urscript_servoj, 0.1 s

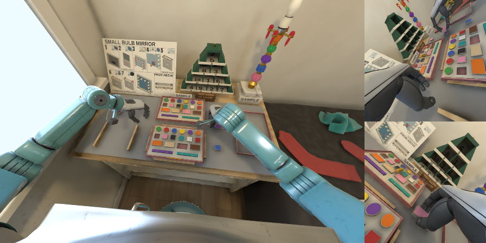R joints 38 21 -47 109 5 -87 52, 514 -106 835, 6 1 -100, 100 -4 6, 21, tips 15 29 124, 21 64 126, 4 65 125. L joints 36 44 -32 101 62 -64 -15, 514 229 836, 1 -2 -100, -71 70 -2, 28, tips 16 -25 124, 21 -68 125, 4 -68 125. Torso joints 285. Base. Head 4 54. Camera 150 5 1330, 59 4 -81, 7 -100 0
servoj([0.6560, 0.3638, -0.8192, 1.9097, 0.0860, -1.5198, 0.9131]) # right
rq_move(199) # right
set_thumb([0.015, 0.029, 0.124]) # right
set_index([0.021, 0.064, 0.126]) # right
set_middle([0.004, 0.065, 0.125]) # right
servoj([0.6294, 0.7720, -0.5597, 1.7600, 1.0734, -1.1092, -0.2631]) # left
rq_move(182) # left
set_thumb([0.016, -0.025, 0.124]) # left
set_index([0.021, -0.068, 0.125]) # left
set_middle([0.004, -0.068, 0.125]) # left
set_torso([0.285])
set_base([0.000, 0.000, 0.0000])
set_head([0.0715, 0.9425])

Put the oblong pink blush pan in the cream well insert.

servoj([0.5981, 0.2538, -0.9403, 1.9802, -0.0777, -1.6233, 1.0081]) # right
rq_move(237) # right
set_thumb([0.016, 0.041, 0.121]) # right
set_index([0.020, 0.055, 0.123]) # right
set_middle([0.004, 0.060, 0.124]) # right
servoj([0.5962, 0.7966, -0.4782, 1.6860, 0.8998, -1.0680, 0.0058]) # left
set_thumb([0.016, -0.026, 0.124]) # left
set_base([0.000, 0.000, -0.0001])
set_head([0.0737, 0.9405])
